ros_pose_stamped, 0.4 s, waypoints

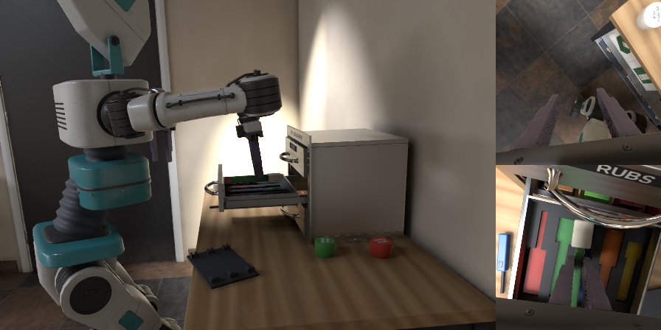R 441 -205 169, 12 -7 -99, -44 -90 1, 14. L 331 330 159, 0 0 -100, 50 -87 0, 62. Base. Camera -200 -1098 417, 55 81 -20, 82 -56 -4
right_pose: {position: {x: 0.4408, y: -0.2053, z: 0.1686}, orientation: {x: 0.972, y: -0.226, z: 0.065, w: 0.021}}
right_gripper: {position: 0.0141}
left_pose: {position: {x: 0.3310, y: 0.3299, z: 0.1592}, orientation: {x: 0.966, y: 0.257, z: -0.002, w: 0.001}}
left_gripper: {position: 0.0625}
base: {forward: 0.0000, left: 0.0000, turn_left: 0.000}

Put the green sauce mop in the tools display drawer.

right_pose: {position: {x: 0.4566, y: -0.1765, z: 0.1491}, orientation: {x: 0.964, y: -0.257, z: 0.068, w: 0.019}}
right_gripper: {position: 0.0078}
left_pose: {position: {x: 0.3309, y: 0.3297, z: 0.1593}, orientation: {x: 0.966, y: 0.257, z: -0.003, w: 0.002}}
base: {forward: -0.0002, left: 0.0001, turn_left: 0.000}
